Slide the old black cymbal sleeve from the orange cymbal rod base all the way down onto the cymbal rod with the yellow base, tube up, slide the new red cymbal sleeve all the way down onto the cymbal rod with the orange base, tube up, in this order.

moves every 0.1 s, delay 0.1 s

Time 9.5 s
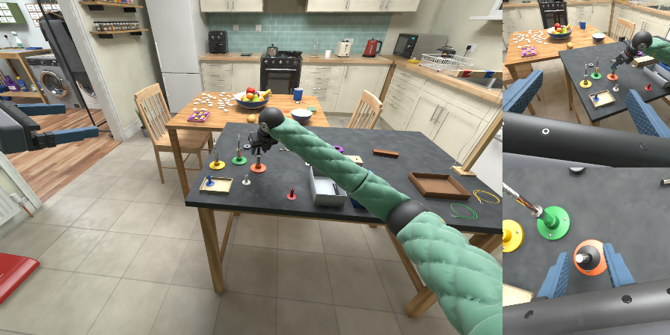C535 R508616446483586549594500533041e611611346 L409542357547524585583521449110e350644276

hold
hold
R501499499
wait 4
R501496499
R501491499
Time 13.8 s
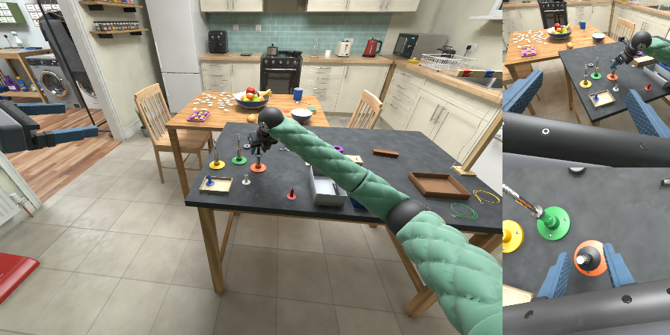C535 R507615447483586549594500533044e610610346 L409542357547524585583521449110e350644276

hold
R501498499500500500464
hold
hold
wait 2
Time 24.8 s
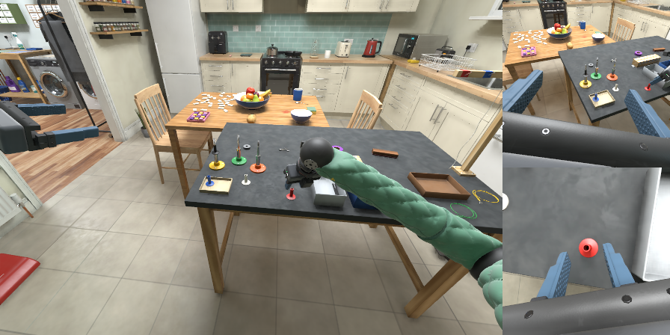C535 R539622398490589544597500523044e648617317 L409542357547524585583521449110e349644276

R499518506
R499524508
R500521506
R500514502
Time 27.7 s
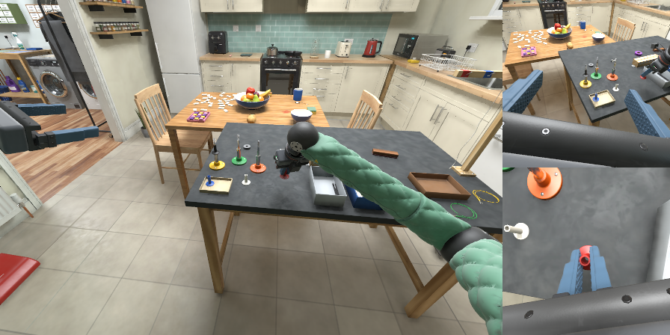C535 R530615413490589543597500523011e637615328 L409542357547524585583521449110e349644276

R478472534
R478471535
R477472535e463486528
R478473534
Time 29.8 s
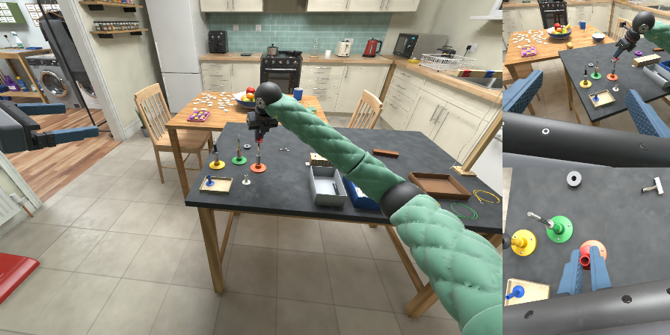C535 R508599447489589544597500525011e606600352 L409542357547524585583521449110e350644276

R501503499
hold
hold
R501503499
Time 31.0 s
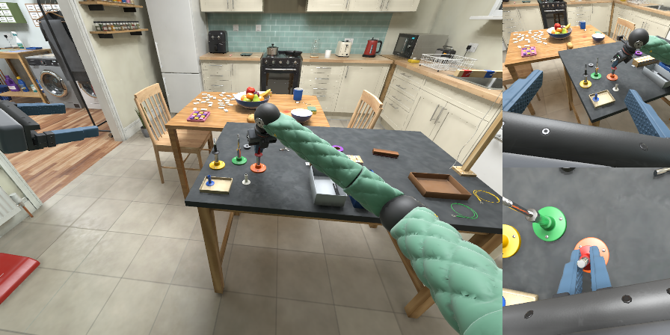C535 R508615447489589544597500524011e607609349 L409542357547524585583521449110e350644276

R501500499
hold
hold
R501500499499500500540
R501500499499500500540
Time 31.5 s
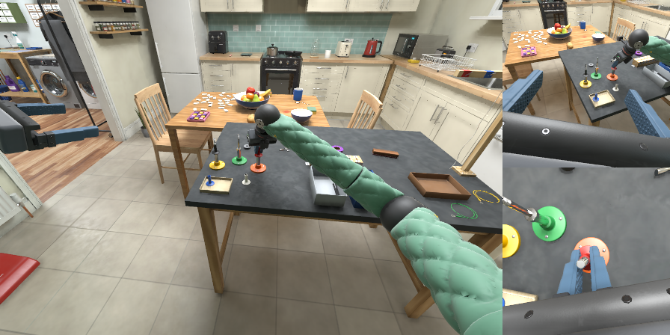C535 R508615447489589544597500525011e607609348 L409542357547524585583521449110e350644276

R501500499500500500540
R501499499500500500534
hold
hold
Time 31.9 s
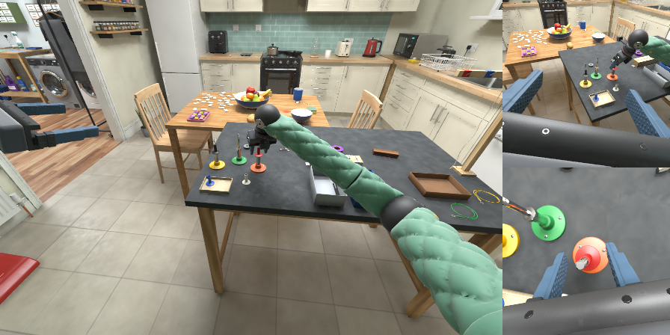C535 R508616447489589544597500525059e607609348 L409542357547524585583521449110e350644276

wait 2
R501498499
R501493499
R501487499
R500476499
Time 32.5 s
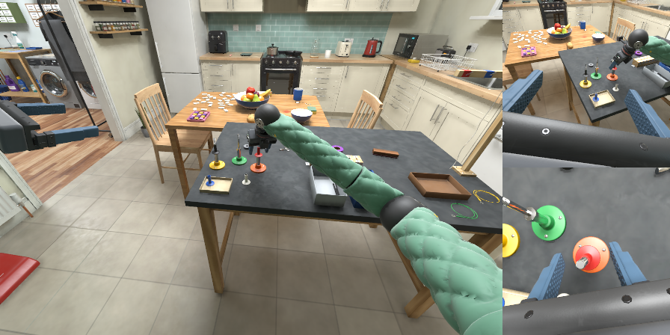C535 R508615447489589543597500525060e607608349 L409542357547524585583521449110e350644276

R500467498
R502460495501500501500
R504457490502500501500
R506459480503500501500
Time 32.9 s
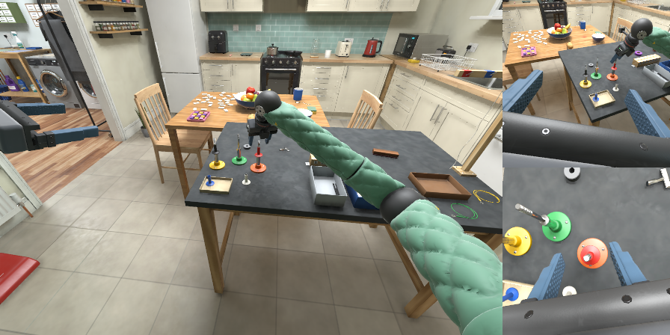C535 R508603446489589544597500525060e607603351 L409542357547524585583521449110e350644276

R507463472
R508469471502500500500e508497498
R508474473502500500500
R506484480
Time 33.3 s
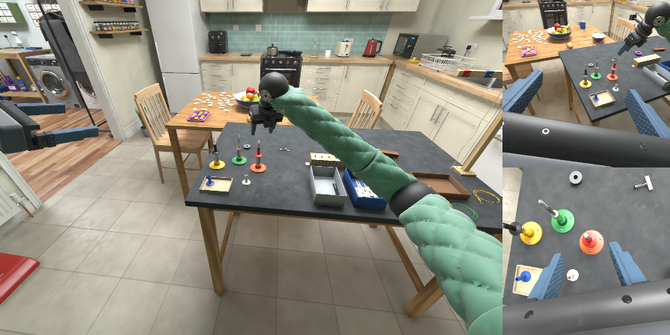C535 R510587436488587548597500525060e611598351 L409542357547524585583521449110e350644276

R504489488
R502494494
hold
hold
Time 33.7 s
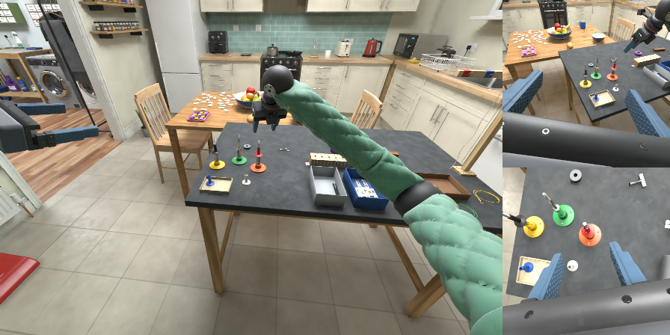C535 R512582430488587548597500525060e613597351 L409542357547524585583521449110e350644276

hold
hold
hold
hold
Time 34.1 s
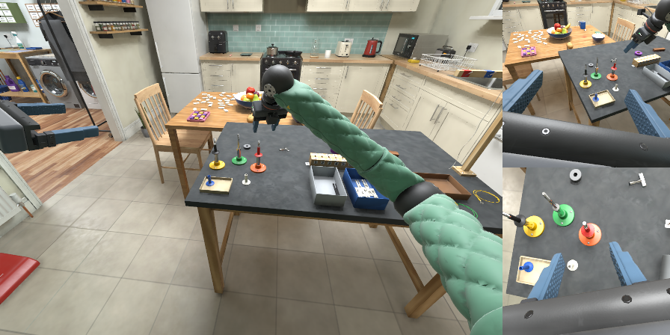C535 R512582430488587548597500525060e613597351 L409542357547524585583521449110e350644276

hold
hold
hold
hold
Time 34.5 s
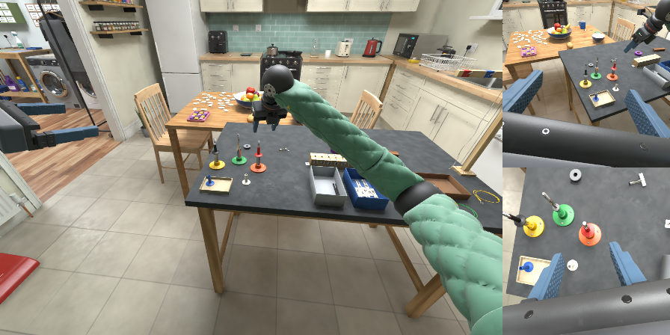C535 R512582430488587548597500525060e613597351 L409542357547524585583521449110e350644276

done
